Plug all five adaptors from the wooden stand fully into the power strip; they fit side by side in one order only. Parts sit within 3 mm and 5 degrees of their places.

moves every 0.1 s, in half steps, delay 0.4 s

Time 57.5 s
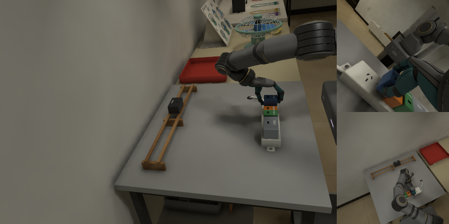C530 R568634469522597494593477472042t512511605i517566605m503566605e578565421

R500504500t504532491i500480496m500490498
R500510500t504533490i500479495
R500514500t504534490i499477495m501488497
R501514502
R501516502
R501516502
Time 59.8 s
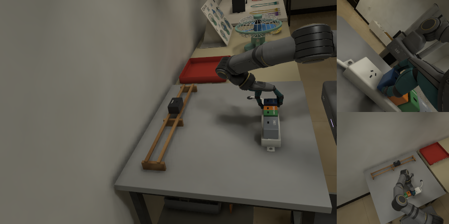C530 R567638469521598494594478472043t512511604i517566605m504567606e577567421

Rt500499500i500502500m500502500
Rt500499500i500502500m500503499
Rt500498500i500503500m500504500
Rt501492500i500508500m500508500
Rt501490500i500508500m500508500
Rt501494500m499504500
R501486502t500499500i501502500
R500468503
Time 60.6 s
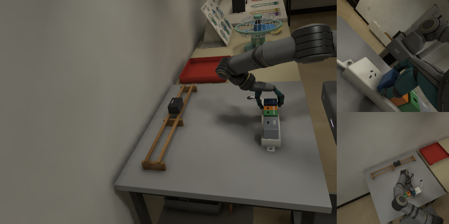C530 R568638469522597494593477472050t512508604i517570606m504571605e577567421

R495440504
R486414505500494500500t500501500
R474414509500476500500
R461436514500450500500
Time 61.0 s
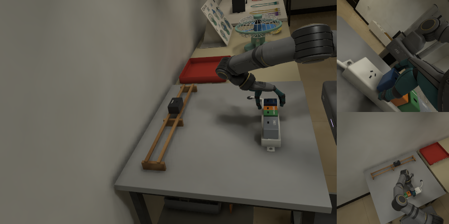C530 R568637469522597494593477472063t513501604i518576606m503576605e577566421

R446464517500428500500
R435484520500414500500
R429494522500410500500
R428498523500408503500e512506469
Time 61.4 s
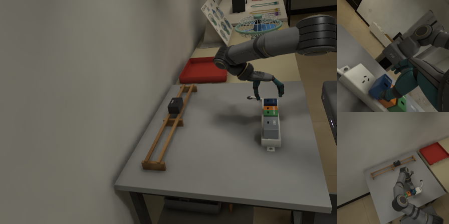C530 R565624470522597495595477479062t513502604i518576606m503576605e580560420

R426498524498408504500
R428498523498408507500
R427498526495408506500
R427500526493408508500
